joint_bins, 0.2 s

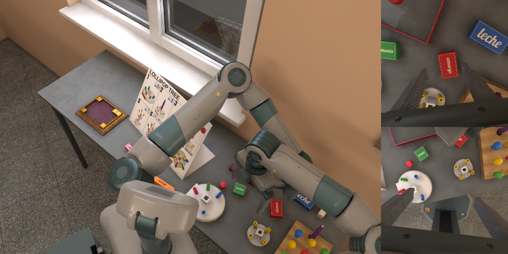R joints 103 4 -78 114 -73 97 -68, 396 80 278, 0 0 -100, 0 -100 0, 128. L joints 111 17 -125 105 104 -59 132, 562 64 87, -1 1 -100, 82 -58 -1, 71. Torso joints 653. Base. Camera 15 -221 1208, 29 53 -80, 88 -47 1

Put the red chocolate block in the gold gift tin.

128 128 128 128 128 128 128 255 124 124 125 125 125 132 131 142 129 128 128 128
